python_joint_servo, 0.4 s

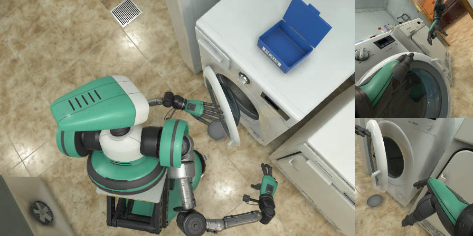R joints -51 9 63 93 -42 61 106, 80 -563 529, 31 26 -92, 90 -40 19, 96, tips 15 -11 123, 23 104 125, 6 105 125, -10 41 66, -21 39 60. L joints 59 4 -74 96 -114 37 135, 343 -290 549, -3 -55 -84, 22 81 -54, 30, tips 55 -104 74, 27 -143 97, 4 -154 102, -17 -145 98, -40 -123 85. Torso joints 12. Camera 42 -378 1904, 20 17 -97, 13 -98 -15
right.servo_j([-0.897, 0.152, 1.105, 1.614, -0.734, 1.071, 1.858])
right.gripper.move(0.096)
right.move_thumb(0.015, -0.011, 0.123)
right.move_index(0.023, 0.104, 0.125)
right.move_middle(0.006, 0.105, 0.125)
right.move_ring(-0.010, 0.041, 0.066)
right.move_little(-0.021, 0.039, 0.060)
left.servo_j([1.024, 0.075, -1.290, 1.683, -1.994, 0.645, 2.363])
left.gripper.move(0.030)
left.move_thumb(0.055, -0.104, 0.074)
left.move_index(0.027, -0.143, 0.097)
left.move_middle(0.004, -0.154, 0.102)
left.move_ring(-0.017, -0.145, 0.098)
left.move_little(-0.040, -0.123, 0.085)
torso.move(0.012)

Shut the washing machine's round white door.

right.servo_j([-0.900, 0.156, 1.105, 1.610, -0.734, 1.076, 1.857])
left.servo_j([1.174, -0.135, -1.382, 1.421, -2.133, 0.510, 2.587])
left.gripper.move(0.029)
left.move_thumb(0.056, -0.104, 0.074)
left.move_middle(0.005, -0.153, 0.102)
left.move_ring(-0.017, -0.145, 0.097)
